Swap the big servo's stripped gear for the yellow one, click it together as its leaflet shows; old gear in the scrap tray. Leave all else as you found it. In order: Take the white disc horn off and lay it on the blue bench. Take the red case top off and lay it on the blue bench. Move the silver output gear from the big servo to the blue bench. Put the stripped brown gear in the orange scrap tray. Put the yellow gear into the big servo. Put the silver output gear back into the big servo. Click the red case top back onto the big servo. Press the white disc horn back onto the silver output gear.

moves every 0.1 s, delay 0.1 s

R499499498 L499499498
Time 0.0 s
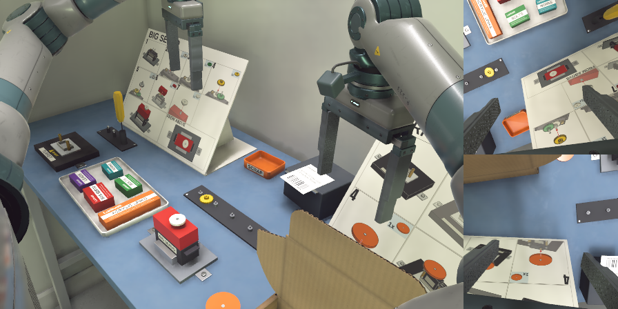C532 R549600378500600500455500589128e561561298 L474588472500600500455500589128e398557460

B495499500
B483497500
B470494500
R496496496 L496495496 B466493500
B474494500
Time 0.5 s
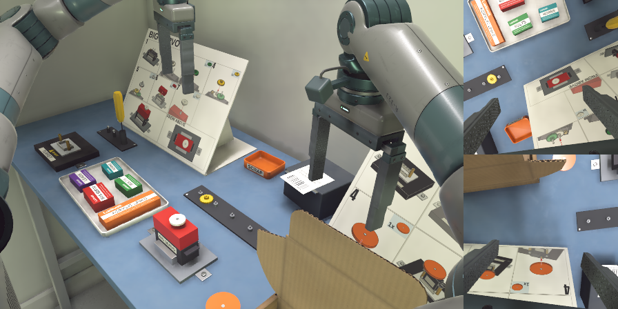C532 R543600373500600499455500589128e556561294 L468588467500600500455500589128e393557456

hold
hold
hold
hold
hold
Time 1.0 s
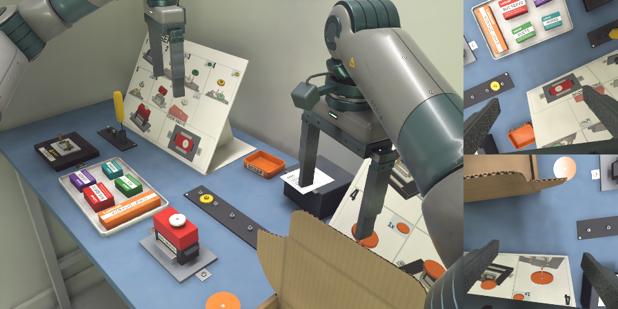C532 R540601371499600499455500589128e550561290 L465589465499600500455500589128e389557452

hold
hold
hold
hold
hold
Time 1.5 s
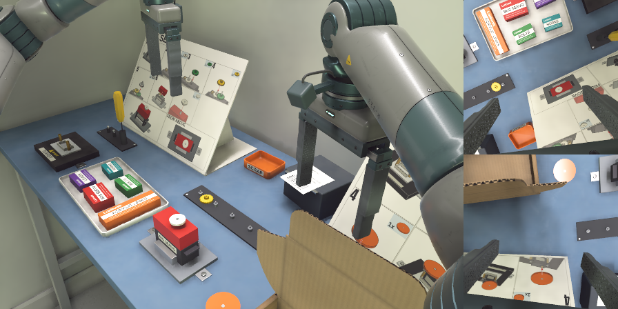C532 R539600370500600500455500589128e550561290 L464588464500600500455500589128e388557452

hold
hold
L500500493500502500500
L502502487500506500500
L504505474500512500500
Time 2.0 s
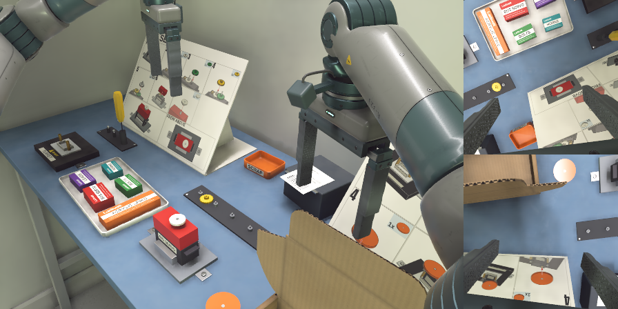C532 R539600370500600500455500589128e551561290 L464588463500600500457500590128e388557452

L506508464500517500500
L507510455500520500500
L508512451500522500500
L509512450500523500500
L509513449499524500500e509498501
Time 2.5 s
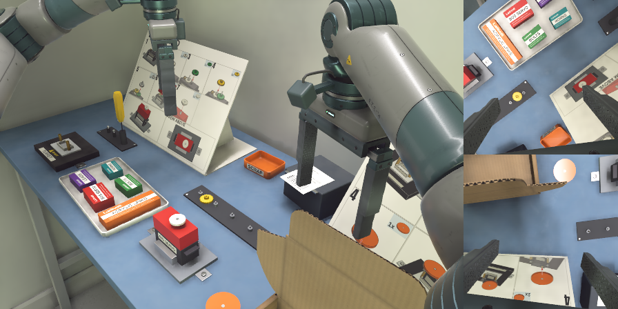C532 R539600370500600500455500589128e551561290 L467592448500600501481499598128e389558452

L509513450499524500500e511495500
L508514449499524500500
L508514450499523500500
L508515449499523500460
L509515450499523500460
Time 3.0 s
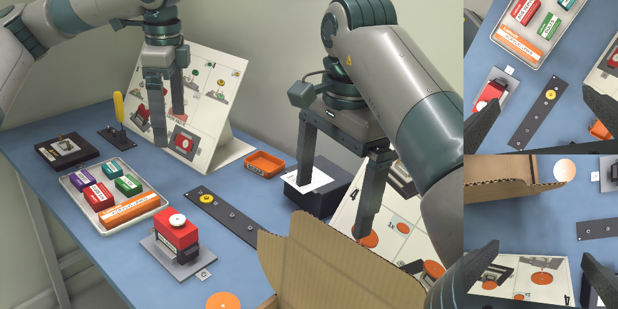C532 R539600370500600500455500589128e550561290 L471599425500600501518499598107e395556452

L509516450499524499460
L508517451499524499460
L508519451499523500473
L508520452499523500500e532495498
L508522453499523500500e534495497
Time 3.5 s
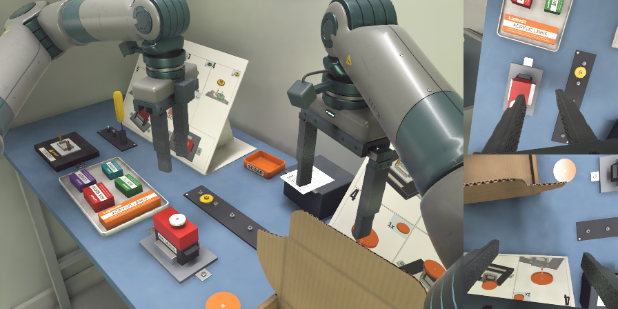C532 R539600370500600500455500589128e550561290 L474606407500600500547500588046e404555452

L507524457500523500500
L506525462500521500500
L504522473499516500500
L502517483499511499500
L501510492499506499500
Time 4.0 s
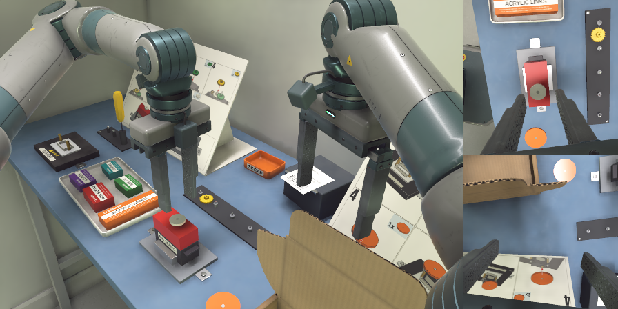C532 R539600370500600500455500589128e550561290 L477617391500600500572500569046e418555451

hold
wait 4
L499498498
hold
hold
hold
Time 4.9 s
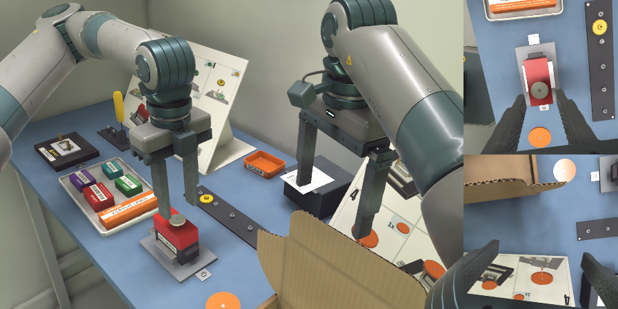C532 R539600370500600500455500589128e550561290 L477618390500600500574500568046e419555451

L499504499500500500495
L498510499
L497516500
L497519501
L497518501
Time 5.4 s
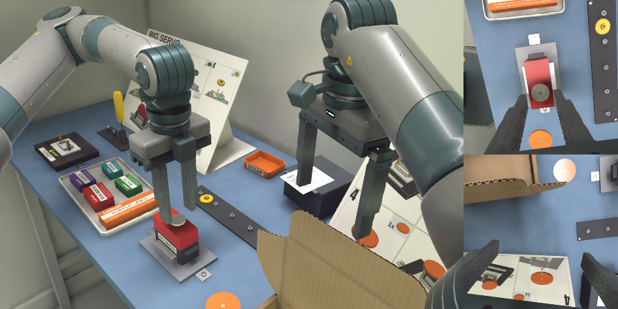C532 R539600370500600500455500589128e550561290 L477621390500600500574500567041e419557452

L498514500
hold
hold
hold
L499499499500500500493
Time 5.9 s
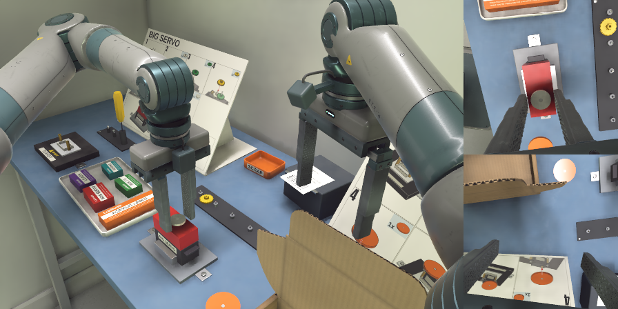C532 R539600370500600500455500589128e550561290 L476626391500600500574500567041e418560452

hold
hold
hold
L500499498501500500466
hold
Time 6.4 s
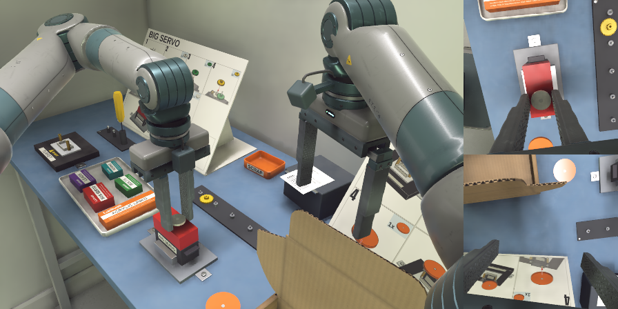C532 R539600370500600500455500589128e550561290 L476626391500600500574500568028e418560452

hold
hold
L500498498
L500494498
L500488499
L504480499
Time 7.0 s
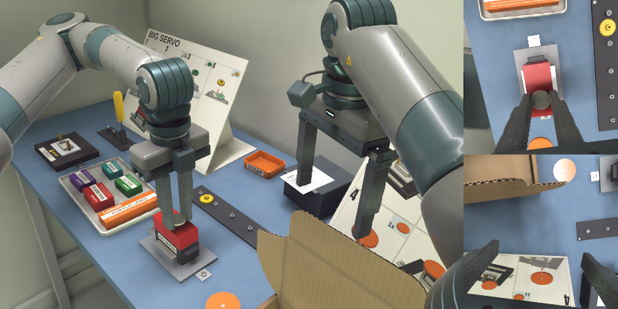C532 R539600370500600500455500589128e550561290 L476626391500600501574500568028e419560452

L509476501e504488497
L522483504e513490496
L536495507e523496495
L545513509e531506495
L547529510e532515496
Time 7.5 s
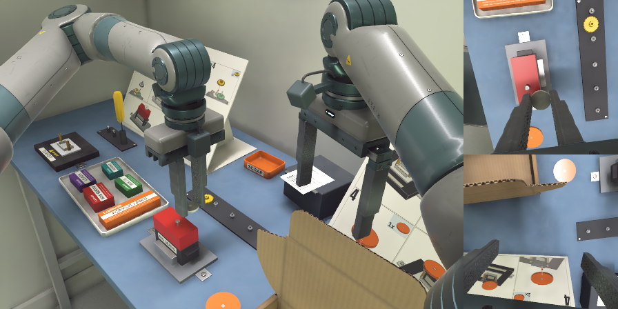C532 R539600369500600500455500589128e550561290 L485620393500600500574500567028e422556451

L540542509e529523497
L530551507e522527499
L518551503e515526500
L509546501
L504535500
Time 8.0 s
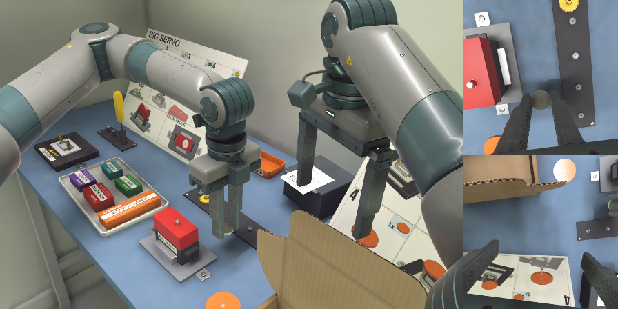C532 R539600370500600500455500589128e550561290 L499640396499600500574500567028e434566450

L501523499
L500512499
hold
hold
hold
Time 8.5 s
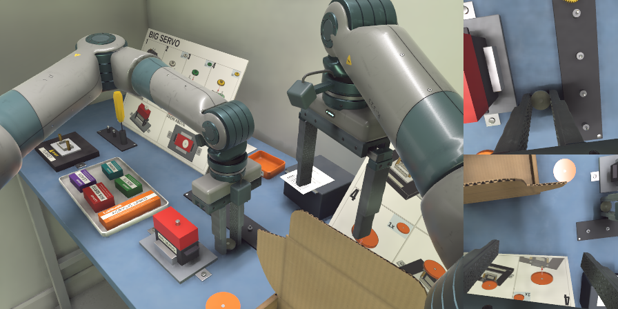C532 R539600370500600500455500589128e550561290 L499646396500600500574500567028e434569450

L499500499500500500514
L499500499500500500513
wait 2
L500495499
L500489499
L499478499
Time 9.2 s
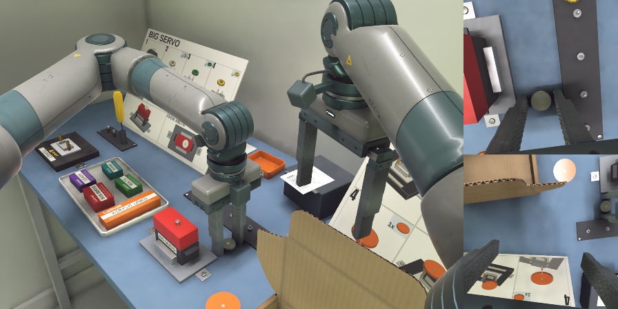C532 R539600370500600500455500589128e550561290 L499646396500600500574500567041e434569450

L498464498
L491452497
L482443496e485472500
L468444494e476473502
L455452492e467477504
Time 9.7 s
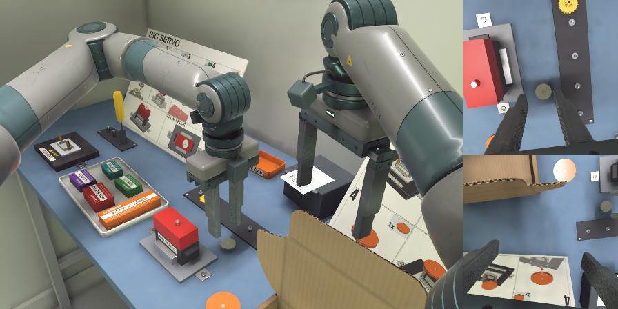C532 R539600370500600500455500589128e550561290 L497632396500600500574499568041e431562450

L447470491500500501513e463488506
L448490492e465499506
L458505493e472506506
L473513495
L487512496
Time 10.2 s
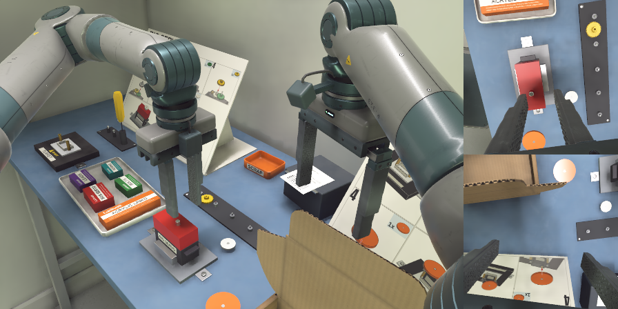C532 R539600370500600500455500589128e550561290 L478620393501600501574499568041e417557452

L495508498
hold
hold
hold
hold
hold
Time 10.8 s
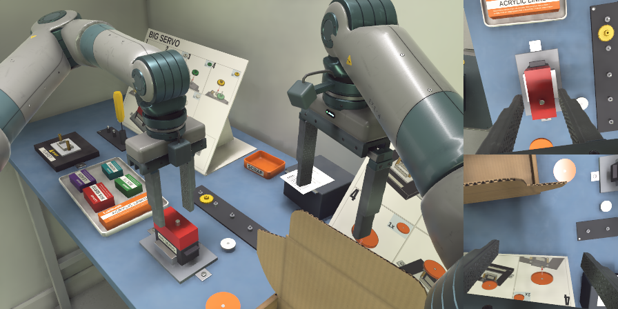C532 R539600370500600500455500589128e550561290 L475624393500600500574500568054e415559452

L500504499
L500509499
L500516499500501500500
L499518499
L499517499
L499512499
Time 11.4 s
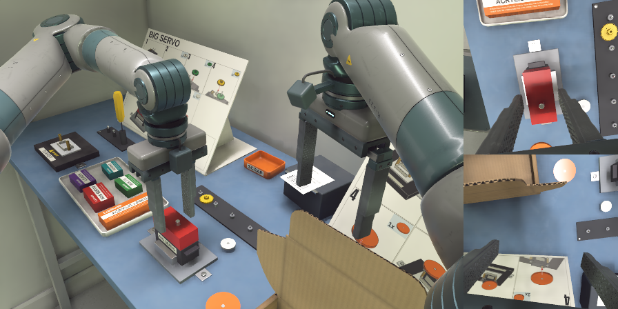C532 R539600370500600500455500589128e550561290 L475628393500600500574500567054e415562453

L500507499
hold
hold
L500499498500500500493
hold
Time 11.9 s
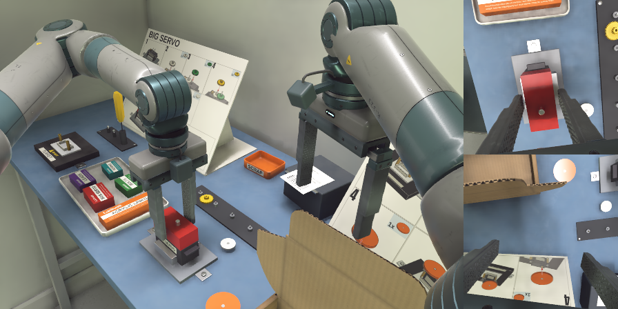C532 R539600370500600500455500589128e550561290 L475632393500600500574500567054e416564453

hold
hold
L499499499500500500460
L499499499500500500460
L499498499500500500490
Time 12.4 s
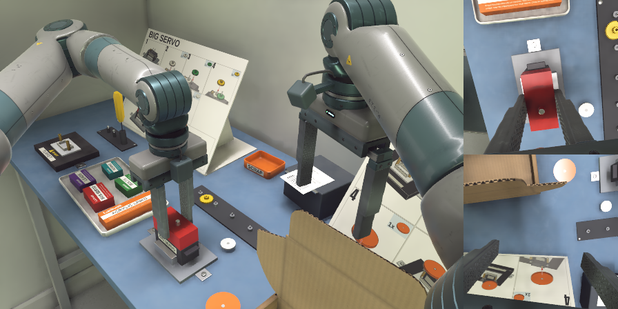C532 R539600370500600500455500589128e550561290 L475632393500600500574500567042e416564453

L499493499500500500490
L499487499500500500490
L499473499
L500464499
L502459502e498479496
L506461506
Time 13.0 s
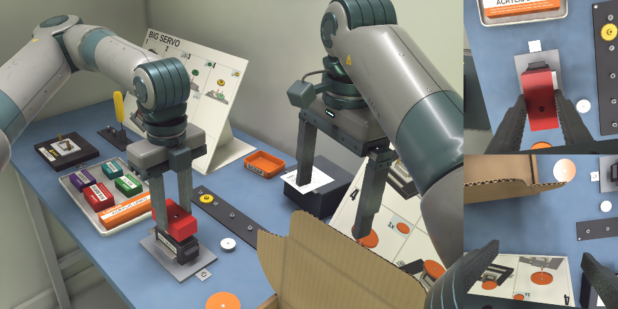C532 R539600370500600500455500589128e550561290 L475623393500600500574500567041e415559452

L513474516
L521490526
L526513533
L526532534
L521547528
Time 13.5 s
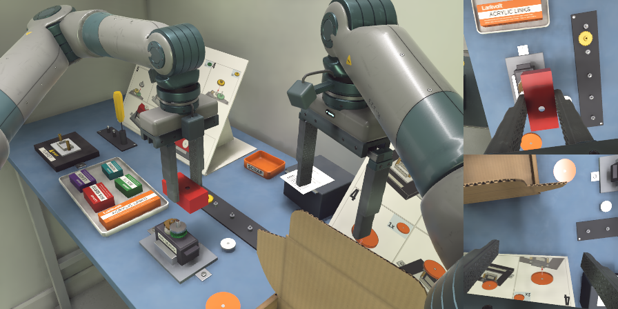C532 R539600370500600500455500589128e550561290 L481616401499600499574501567041e414557452

L515555520
L509554512e502524503
L504548505e502519502
L501535501
L500523499
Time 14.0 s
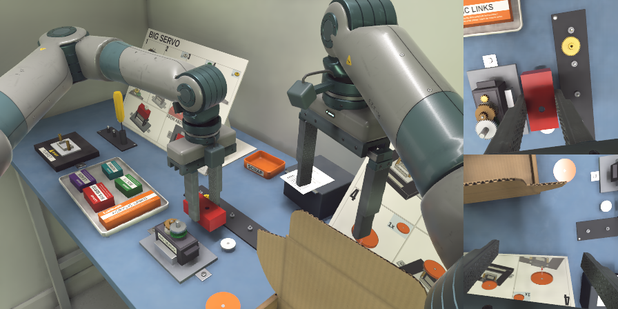C532 R539600370500600500455500589128e550561290 L487637409499600499574501567041e416568454

L500512499
L500505499
hold
hold
L499499499500500499514
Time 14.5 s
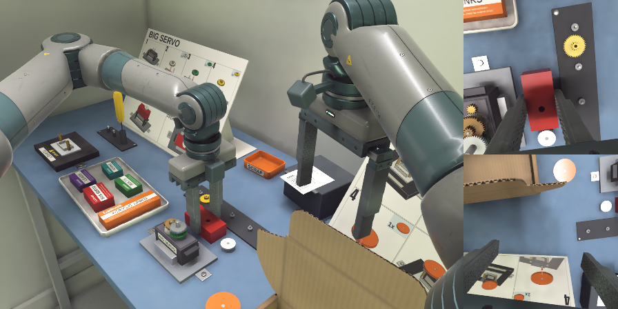C532 R539600370500600500455500589128e550561290 L488644409500600500574500567041e416570454

L499499499500500500513
hold
hold
L500498498
L500494499
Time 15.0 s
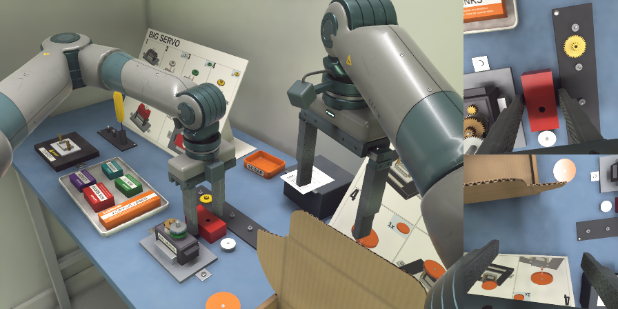C532 R539600370500600500455500589128e550561290 L487644410500600500574501567054e415570454

L500488499
L500476499
L498465496
L494454490
L489449481
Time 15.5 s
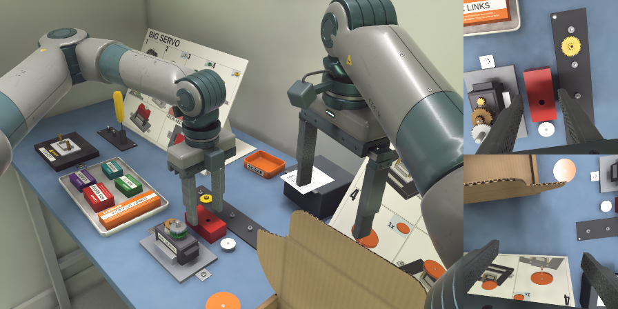C532 R539600370500600500455500589128e550561290 L487636409500600500574500567054e415568454

L483453470e503475496
L478462462500500500486
L476478459
L477492462
L484503473
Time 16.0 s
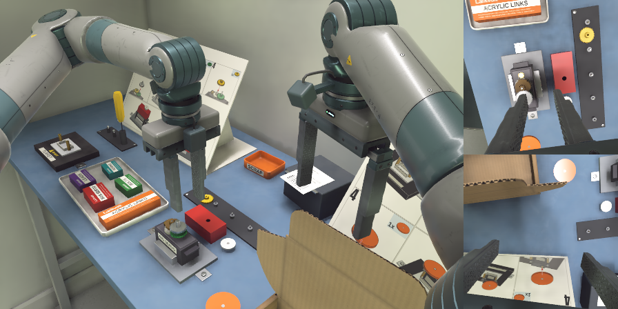C532 R539600369500600500455500589128e550561290 L480620396501600500574499567040e416558452

L490508483
L496507492
L498504496
hold
hold
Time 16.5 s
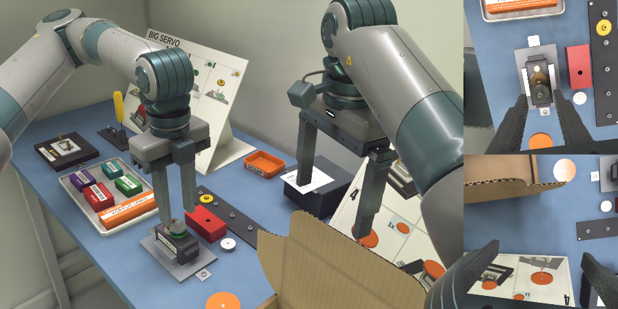C532 R539600370500600500455500589128e550561290 L477622391500600500574500567040e418558452

hold
L499504499
L499510499
L499516499
L499519499
L499517499
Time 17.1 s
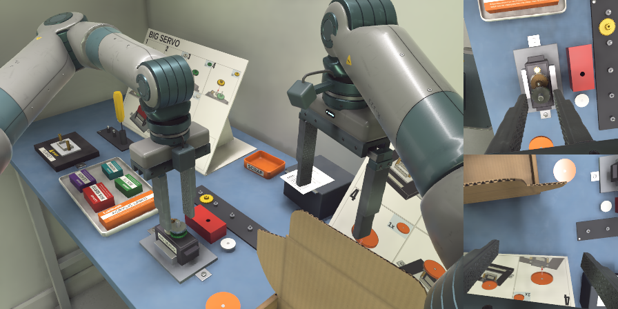C532 R539600370500600500455500589128e550561290 L476626391500600500574500567040e418560452

L500513499
hold
hold
hold
L499499498501500500494
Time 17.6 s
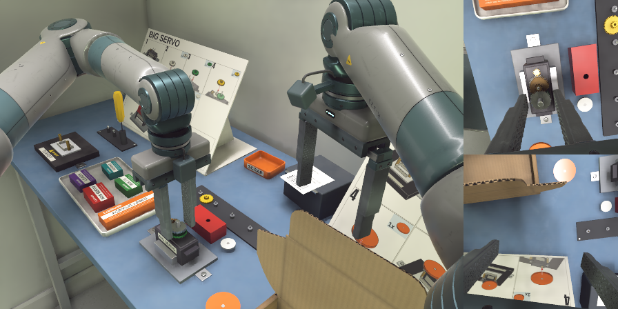C532 R539600370500600500455500589128e550561290 L476631391500600500574500567040e418563453

hold
hold
L500499499
L500499499500500500466
hold
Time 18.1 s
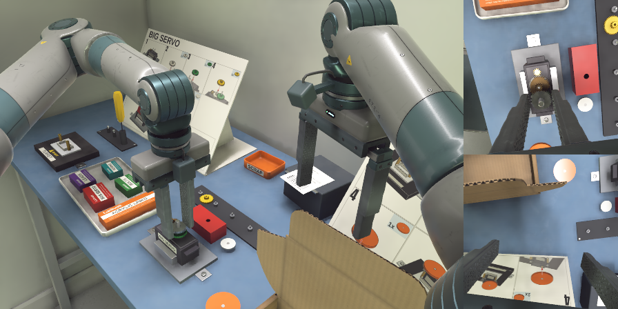C532 R539600370500600500455500589128e550561290 L476631391500600500574500567029e419563453

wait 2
L499498499
L499494499
L499488499
L500481500e499489498
L503475502
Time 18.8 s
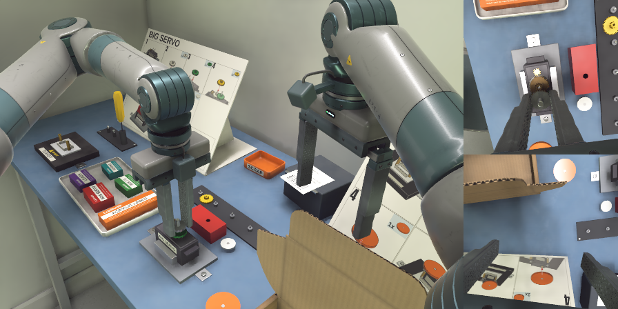C532 R539600370500600500455500589128e550561290 L476629391500600500574500567028e418561452

L511475510
L521480520
L531489532
L538498539
L541508542e510508500
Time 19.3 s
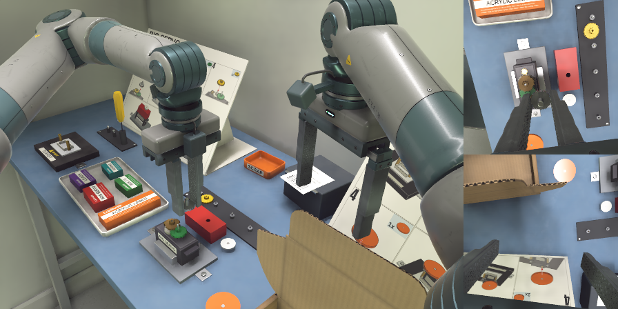C532 R539600370500600500455500589128e550561290 L482621397500600500574501567028e418559452

L540516542e512510500
L537527538e513513500
L531535533
L522541523
L512540513
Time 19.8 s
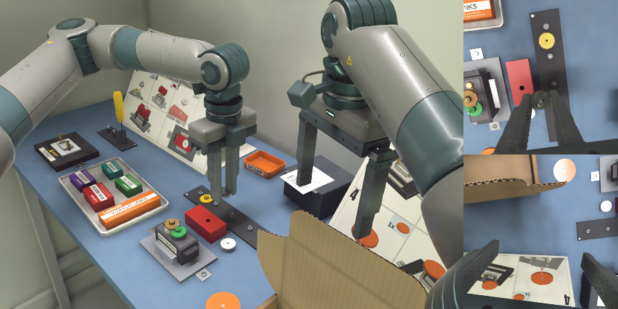C532 R539600370500600500455500589128e550561290 L499630415499600499574501567028e424565452

L505532504
L501522500
L500511499
hold
hold
